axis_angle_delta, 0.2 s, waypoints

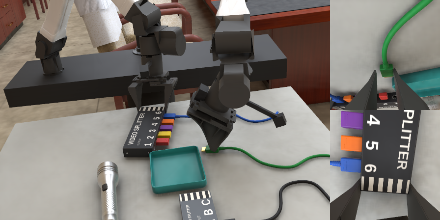R 330 27 20, 18 -4 -98, -16 -99 1, 70. L 521 174 20, -11 -49 -86, 98 -20 -1, 27. Camera 1270 110 513, -88 -5 -47, 1 99 -11

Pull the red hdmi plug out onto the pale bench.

right rotation: 0.78 -0.02 -0.63 0.1; gripper: 6.0
left position: -0.9 -4.7 3.1; rotation: 0.29 -0.93 -0.23 0.6
